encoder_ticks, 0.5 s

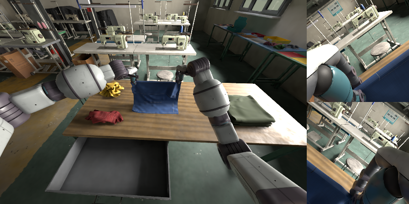R joints 57 21 -18 103 20 -80 16, 840 -185 1043, 26 3 -97, 96 11 26, 0, tips 22 43 153, 31 61 154, 4 60 153. L joints 92 45 -77 101 35 -58 57, 850 142 1024, 27 -3 -96, -95 15 -27, 0, tips 23 -47 154, 31 -64 155, 7 -60 154. Torso joints 500. Base. Head 0 45. Camera 184 0 1470, 71 0 -71, 0 -100 0
2698,2288,1846,3222,2272,1134,2232,0,22,43,153,31,61,154,4,60,153,3094,2561,1168,3199,2443,1387,2700,0,23,-47,154,31,-64,155,7,-60,154,500,0,0,2048,2048,2560

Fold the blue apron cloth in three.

2689,2277,1837,3156,2261,1201,2218,0,26,81,137,28,36,142,7,50,147,3075,2532,1150,3130,2426,1436,2699,0,27,-86,135,28,-36,142,7,-48,147,500,0,0,2048,2048,2560
